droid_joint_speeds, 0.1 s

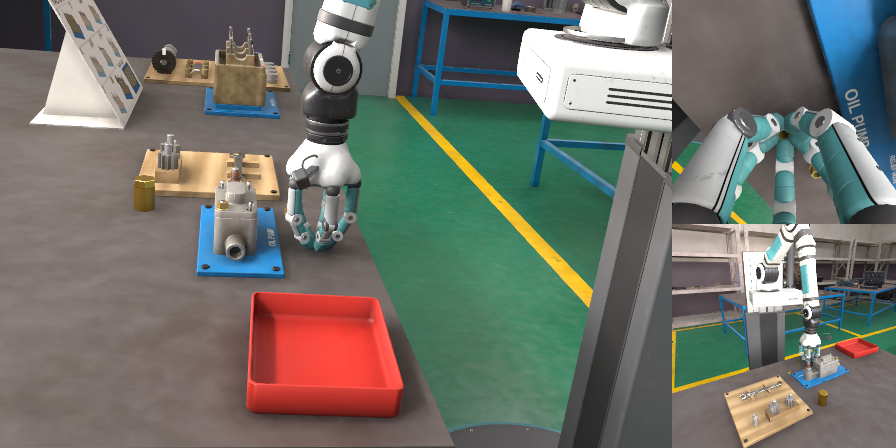R joints -18 44 123 1 13 83, 440 127 15, 0 0 -100, 42 -91 0, 8, tips 0 -12 146, 11 -4 146, 7 10 146, -7 10 146, -12 -4 147. Torso joints 715. Camera 346 1198 441, 6 -94 -35, -99 -10 9

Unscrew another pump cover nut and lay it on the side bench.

[0.00, 0.00, 0.00, 0.00, 0.00, 0.00, 1.00, 0.000, -0.040, 0.030, 0.049, -0.021, 0.039, 0.039, 0.041, 0.040, -0.028, 0.048, 0.047, -0.059, -0.018, 0.048, 0.000]
